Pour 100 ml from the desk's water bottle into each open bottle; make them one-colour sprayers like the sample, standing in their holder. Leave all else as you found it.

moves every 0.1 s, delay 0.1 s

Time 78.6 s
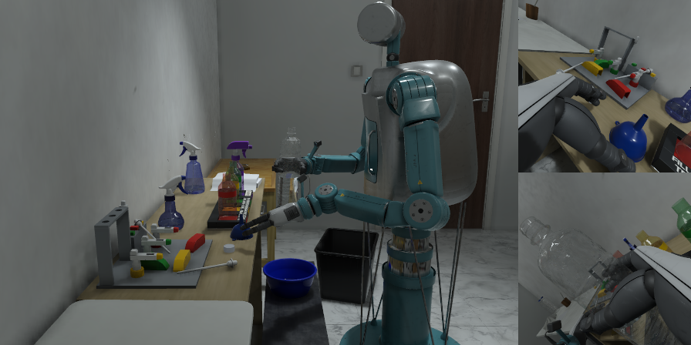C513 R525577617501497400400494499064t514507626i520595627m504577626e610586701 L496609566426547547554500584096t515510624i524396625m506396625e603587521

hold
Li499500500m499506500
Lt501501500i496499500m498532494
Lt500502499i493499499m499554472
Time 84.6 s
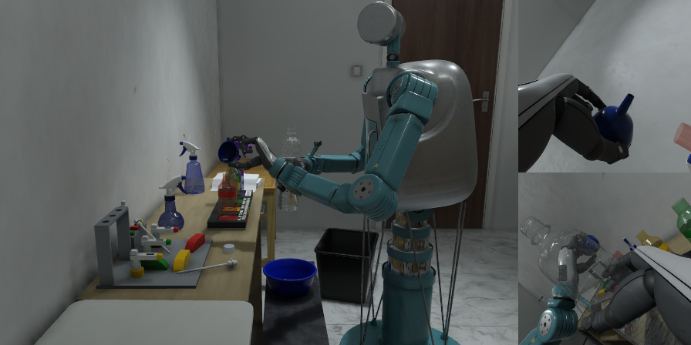C513 R525577617501497400400494499062t514508626i520594627m504577626e610586701 L478558591400499505497585448040t515492625i515418625m506456563e567575515

L496500509470497518500
L495503509470497518500
L495504510471497518500
L495506509471496518500
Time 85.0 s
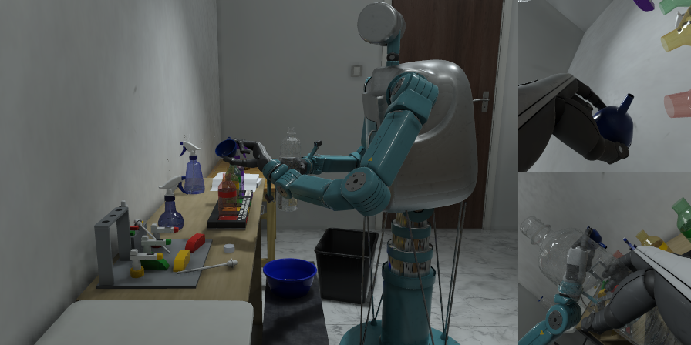C513 R525577617501497400400494499062t514508626i520594627m504577626e610586701 L477558596403476506482552416040t515492625i515418625m506456563e562571513

L495507508472495518500
L496507507474496517500
L497506507479497514500
L497504505484497511500
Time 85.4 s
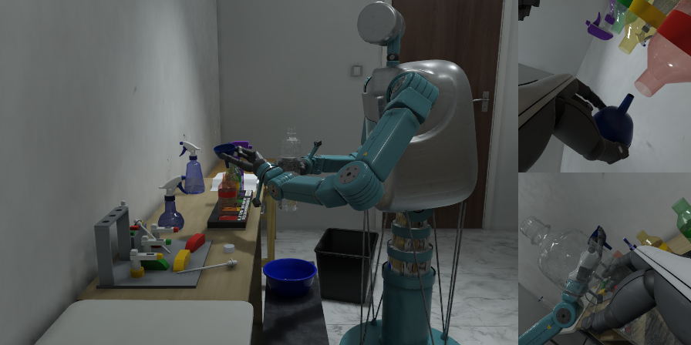C513 R525577617501497400400494499062t514508626i520594627m504577626e610586701 L475560599410457513481512403040t515492625i515418625m506456563e558567513

L498503504489498507500
L499502502494499504500
hold
hold
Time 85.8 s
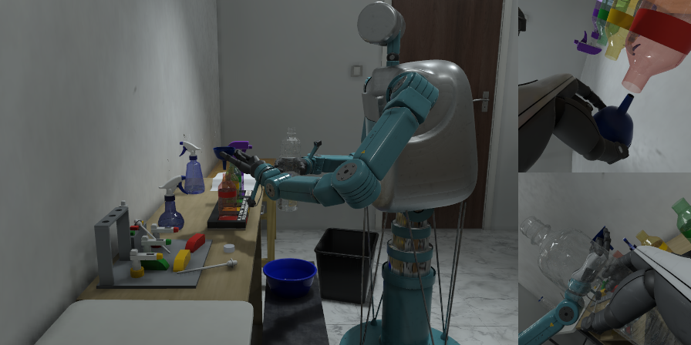C513 R525577617501497400400494499062t514508626i520594627m504577626e610586701 L474561600413453516482500402040t515492625i515418625m506456563e557567513

hold
L502502501499500498500
L503505502499500497500
L502509501499500497500
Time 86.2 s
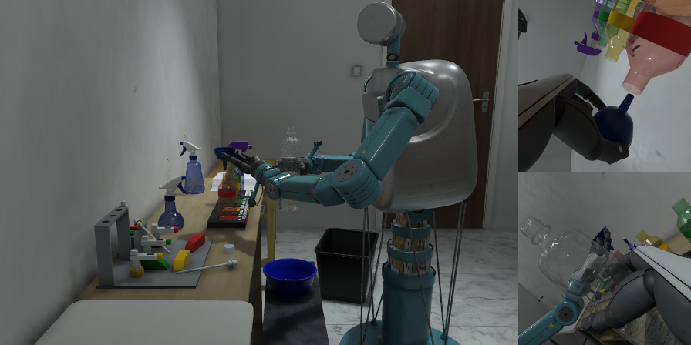C513 R525577617501497400400494499062t514508626i520594627m504577626e610586701 L475562600412455516482500402040t515492625i515418625m506456563e558567513

L501512501
R499498499501500496500 L501514500
R499496500501499492500 L501514500500501499500
R498492501501499489500e484488523 L500512500
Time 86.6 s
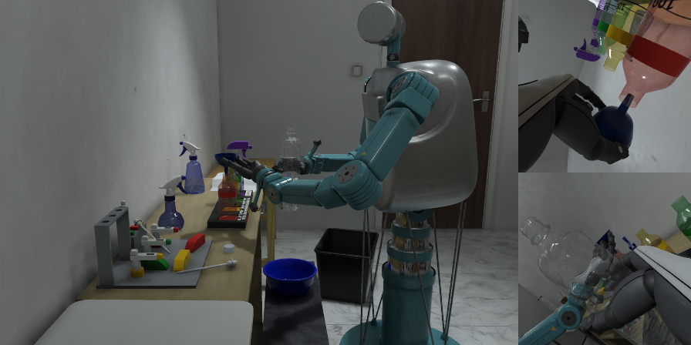C513 R524577616501497400400499499062t513508626i520594627m504577626e607583706 L475568601411457517482500402040t515492625i515418625m506456563e558568514

R497491500500499486500 L500509500500500500500
R495490499500499483500 L501506500t500493500i501506500
R492490498501499480500 L501504500t500499500i500501500
R489489497501500477500 L500501500t500501500i500499500
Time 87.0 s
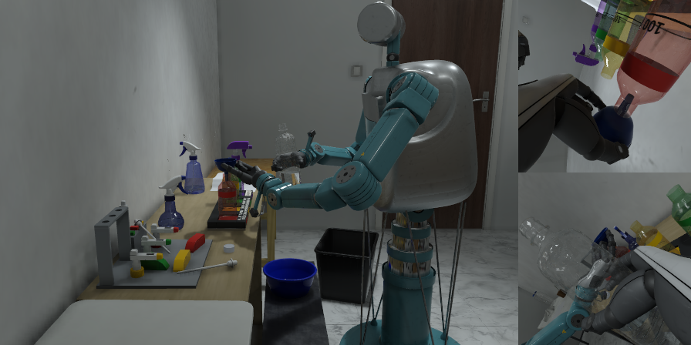C513 R523573616503498400403522497062t513508626i520594627m504577626e604584705 L475571601411457517482500402041t515493625i515417625m506456563e558568515

R487489496501500476500t504510501 Lt500502500i500499500
R486489493501500476500 Lt500502500i500498500
R486490490501499477500 Lt500502500i500498500
R486492488500499478500 L500501499499500500500t500505500i500493500m500501503
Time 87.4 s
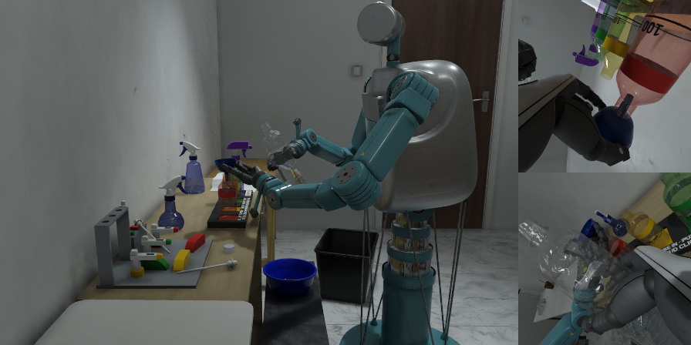C513 R517569613503499400415553497063t512508626i521594627m504577626e594586698 L475571601411457517482500402045t515495625i515415625m506456563e558568515

R486493486500499479500 L500505499496500499500t500504500m500501507
R487494486501499480500 L500509498493500498500t500502500m500501508
R488495486501499482500t506511501i499495501 L500512498491499497500m500500506
R489497486501499483500 L500513498490499496500m500500505
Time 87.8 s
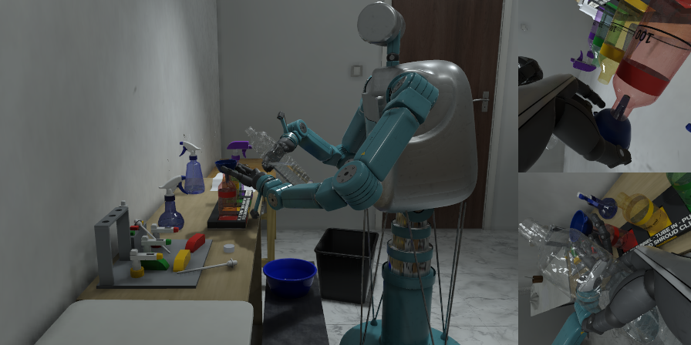C513 R512567607504499400433574497063t512508626i521595627m504578626e580584691 L475574600410461520482492402050t515498625i515409625m506457571e558568513

R490497486501499484500 L501512499491500497500
R492498487501499485500 L500509499493500498500
R494498490501500487500 L500504499
R495499493501500488500
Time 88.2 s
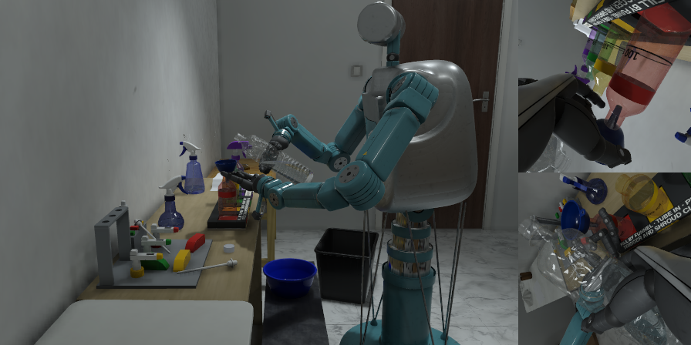C513 R508566602505499400450586497064t513508626i521596627m504578626e572581686 L475578600409466523482483403050t515498625i515409625m506457574e559567512

R497499495501500489500e487492499
R497499496501499490500e487491503
R498500497501499491500t507511500e488491505
R499500498501500491500
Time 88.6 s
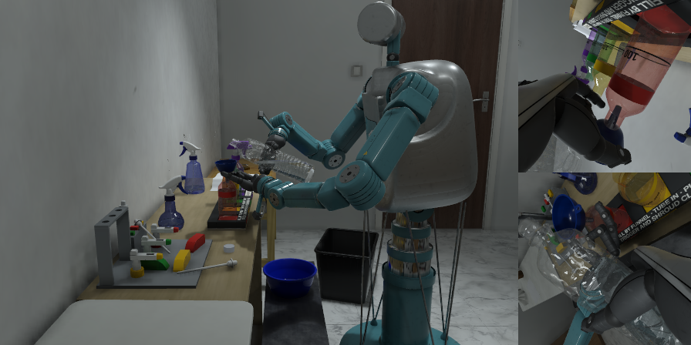C513 R507567600506500400462592497063t513508626i521596627m504578626e567578686 L475578600409466523482483403050t515498625i515409625m506457574e559567512

R500500498501500492500
R500500499501500493500
R500500499500500493500
R500499499500499494500
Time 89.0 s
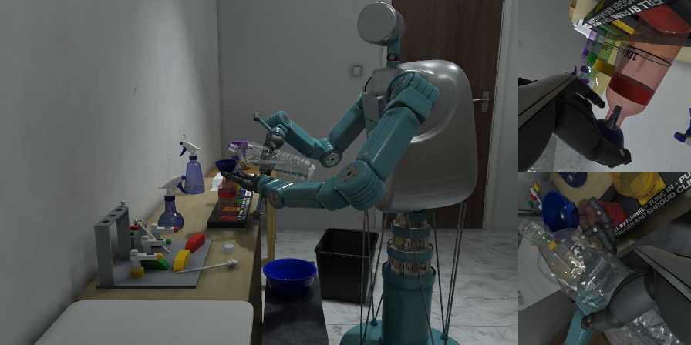C513 R507567599506499400471596498062t515510626i521596627m504578626e565577685 L475578600409466523482483403050t515498625i515409625m506457574e559567512

R501500500501499494500
R501500500501500494500
R501500500500500494500
R501500500500500495500
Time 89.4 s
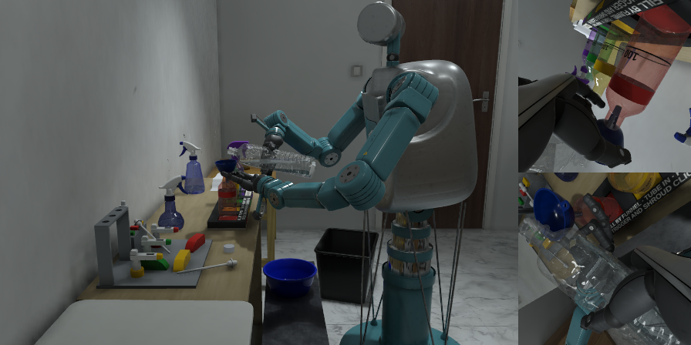C513 R507567599506499400477597498062t515510626i521596627m504578626e564576684 L475578600409466523482483403050t515498625i515409625m506457574e559567512

R501500500501500497500
Rt503509501i498494501m500492498
hold
hold
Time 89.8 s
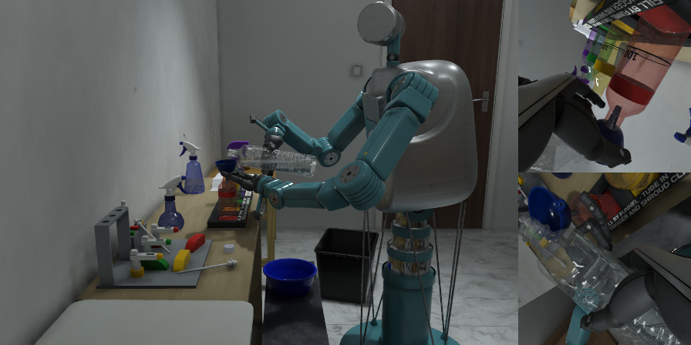C513 R508567599506499400479598498063t515508626i520595627m504578626e564576684 L475578600409466523482483403050t515498625i515409625m506457574e559567512

R500498500500500498500
R500497500500501497500
R501496501501501497500
R501496501501501497500
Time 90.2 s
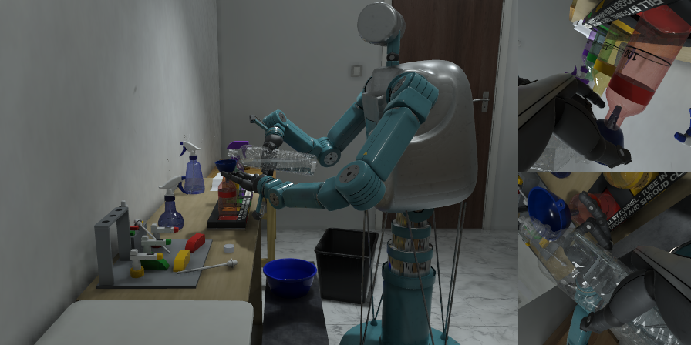C513 R508567599506499400481598498064t515508626i520595627m504578626e563576684 L475578600409466523482483403050t515498625i515409625m506457574e559567512

hold
hold
hold
R501499500500500498500
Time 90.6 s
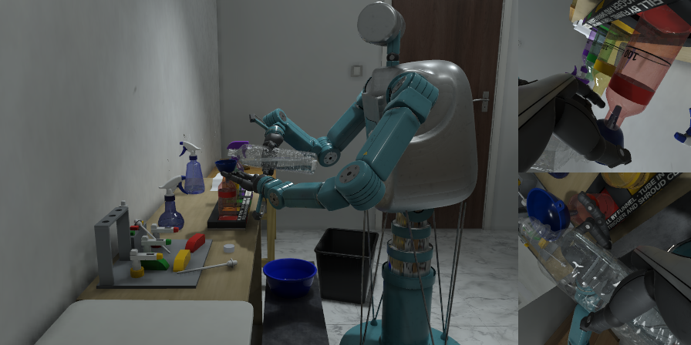C513 R508566599505499400482598498064t515508626i520596627m504578626e563576684 L475578600409466523482483403050t515498625i515409625m506457574e559567512

R501499500500500497500
R500498500501500497500
hold
R500498500501500498500
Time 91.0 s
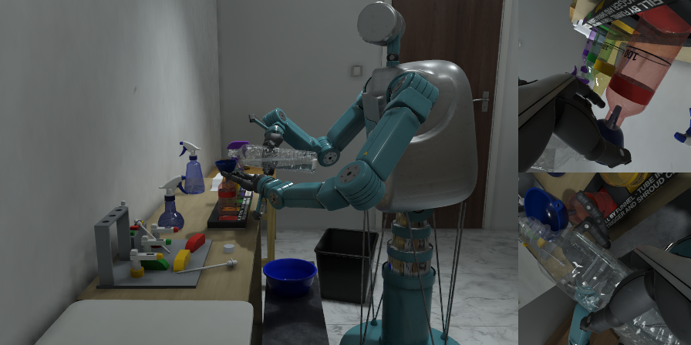C513 R508566599505499400485599499064t515508626i519596627m504578626e563576684 L475578600409466523482483403050t515498625i515409625m506457574e559567512

Rt502511500i500494501
Rt501515499i501488502m501489497
hold
Rt502514499i500488501m500488497
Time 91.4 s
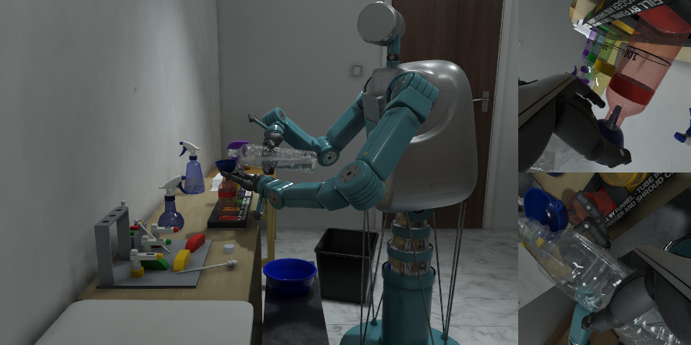C513 R508566599505499400486599499060t513510626i521593627m504577626e562575684 L475578600409466523482483403050t515498625i515409625m506457574e559567512

Rt503515499i499488500m500487497
hold
Rt504515498i499490499m500485496
Rt504517497i499489499m500482496
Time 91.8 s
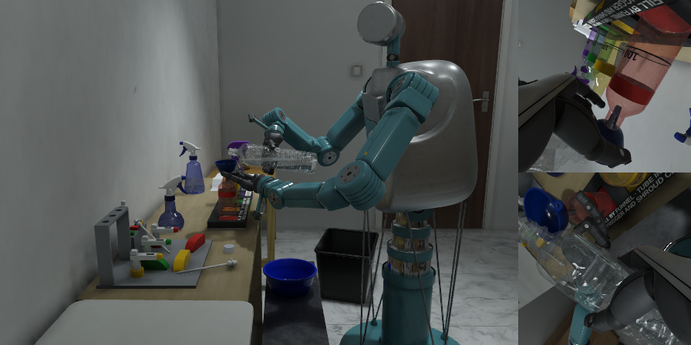C513 R508566599505499400485599499053t512514625i521587627m504577626e562575684 L475578600409466523482483403050t515498625i515409625m506457574e559567512

R500499500500500498500t504517497i500488499m500481496
R500498500500500497500t504519497i500487499m501479496e498497504
R500498500501500497500t504520497i500487499m501478495e496495507
R500498500t504521496i499487498m501478494e496495506
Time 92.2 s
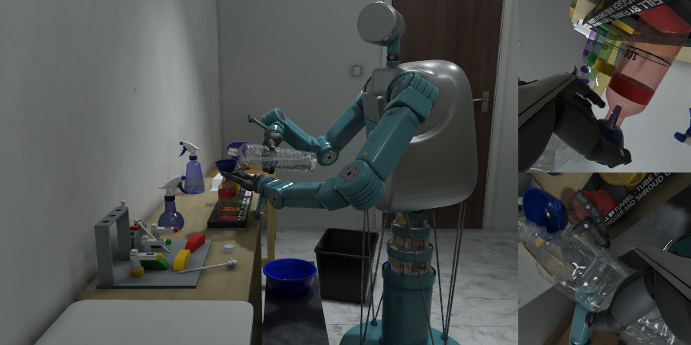C513 R508566599505499400487599499046t513516624i522582626m504573628e562574685 L475578600409466523482483403050t515498625i515409625m506457574e559567512

R500498500501500498500i499487498m500477494e498498503
Re499499501
hold
hold
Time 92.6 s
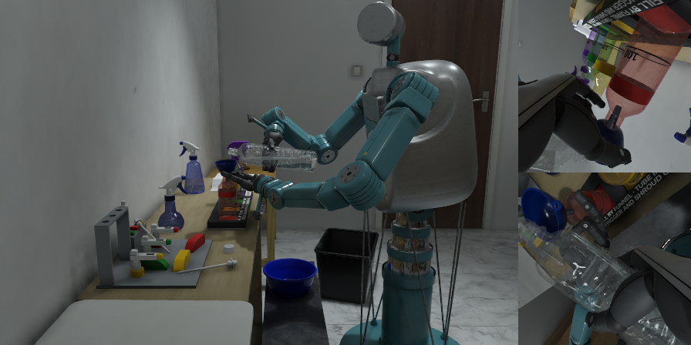C513 R508565599505499400488599499043t513516623i521578625m503571628e561574685 L475578600409466523482483403050t515498625i515409625m506457574e559567512

hold
R501498499501500498500
R501497499501500497500
R500497500
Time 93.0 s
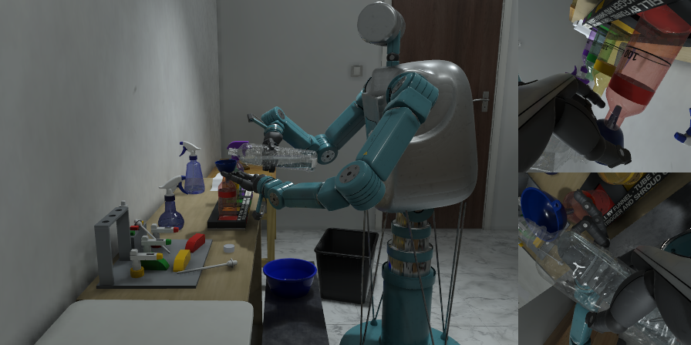C513 R508565599505500400490599499043t513516623i521578625m503570628e561574685 L475578600409466523482483403050t515498625i515409625m506457574e559567512

hold
R500498500
Rt503523496i499489499m501478493
hold
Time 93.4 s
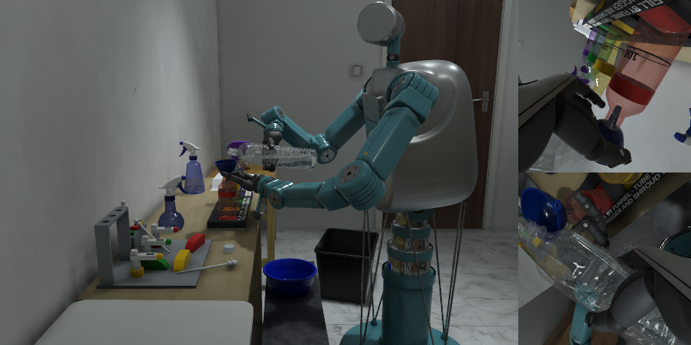C513 R508565599505500400490600499043t513516623i521578625m503570628e560573685 L475578600409466523482483403050t515498625i515409625m506457574e559567512

hold
hold
hold
hold
